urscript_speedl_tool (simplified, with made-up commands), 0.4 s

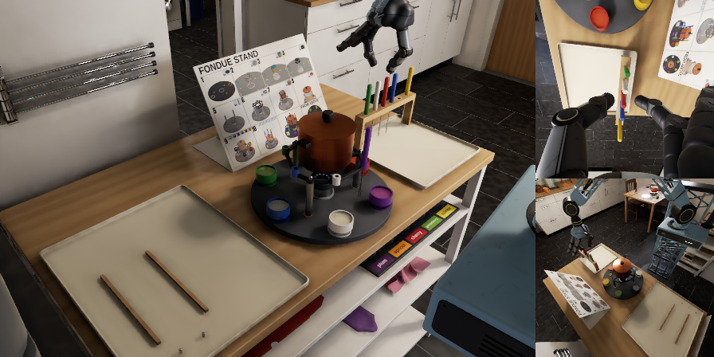R 315 463 1224, -4 100 3, -70 -5 71, 34, tips 0 -29 176, 30 123 159, 0 27 178, -30 122 159. Camera 727, 0 57 82, 100 0 0

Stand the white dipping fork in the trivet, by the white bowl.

speedl(in_tool([-0.015, 0.005, 0.052, 0.00, 0.01, 0.09]), a=5)
rq_move(199)
set_thumb([0.000, 0.000, 0.000])
set_index([0.000, 0.000, 0.000])
set_middle([0.000, 0.000, 0.000])
set_ring([0.000, 0.000, 0.000])
